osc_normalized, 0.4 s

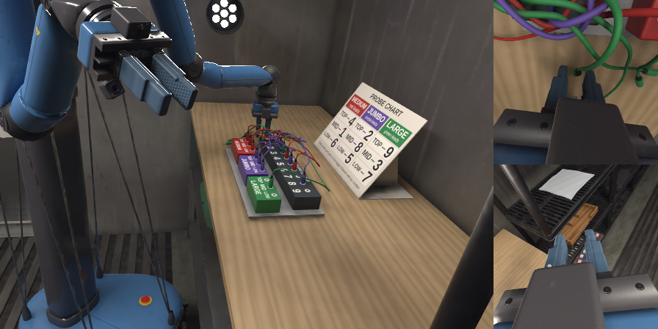R 524 -353 453, 89 -28 -37, -30 -95 0, 27. L 320 574 52, -1 1 -100, -89 -46 0, 23. Base. Camera 752 -704 581, -32 84 -44, 91 39 10

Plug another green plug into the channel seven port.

[0.000, 0.000, 0.000, 0.000, 0.000, 0.000, 0.42, -0.039, 0.046, -0.078, -0.077, -0.038, -0.051, 0.50, 0.000, 0.000, 0.000]
